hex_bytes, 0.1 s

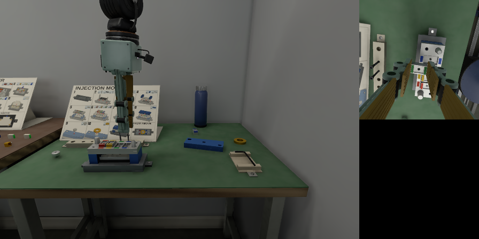R -176 169 545, -7 100 2, -2 2 -100, 33. Base. Camera 1089, 0 28 96, 100 1 0

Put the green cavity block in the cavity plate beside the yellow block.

7D785382580A7FB7D8D60800800800
